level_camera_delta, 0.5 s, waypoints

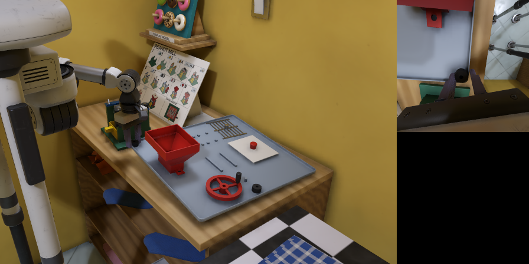R -224 623 1141, -1 100 0, -63 0 -78, 33. Base. Camera 693, 0 46 89, 100 -1 0

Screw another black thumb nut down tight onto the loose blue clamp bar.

R495445534501408500468 B500500500
